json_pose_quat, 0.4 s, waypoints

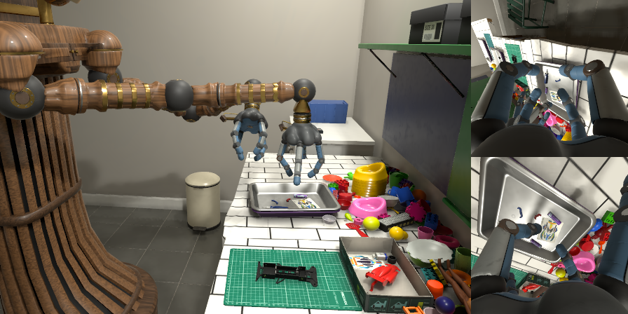R 849 85 111, 2 -3 -100, 99 -14 3, 49, tips 0 -35 179, 146 0 157, 0 34 179, -146 0 158. L 662 139 158, 0 -67 -74, -71 53 -47, 60, tips 0 40 179, 40 0 179, 0 -39 179, -40 0 179. Camera 757 -1080 544, -11 94 -31, 99 12 0
{"right": {"position": [0.849, 0.085, 0.111], "rotation": [0.019, 0.754, 0.656, -0.001], "gripper": 0.049, "thumb": [0.000, -0.035, 0.179], "index": [0.146, 0.000, 0.157], "middle": [0.000, 0.034, 0.179], "ring": [-0.146, 0.000, 0.158]}, "left": {"position": [0.662, 0.139, 0.158], "rotation": [0.139, 0.357, -0.862, 0.331], "gripper": 0.060, "thumb": [0.000, 0.040, 0.179], "index": [0.040, 0.000, 0.179], "middle": [0.000, -0.039, 0.179], "ring": [-0.040, 0.000, 0.179]}}

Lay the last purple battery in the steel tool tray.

{"right": {"position": [0.832, 0.023, 0.162], "rotation": [0.015, 0.755, 0.656, -0.005], "gripper": 0.090, "thumb": [0.000, -0.054, 0.179], "index": [0.145, 0.000, 0.158], "middle": [0.000, 0.055, 0.179], "ring": [-0.146, 0.000, 0.157]}, "left": {"position": [0.662, 0.138, 0.158], "middle": [0.000, -0.040, 0.179]}}
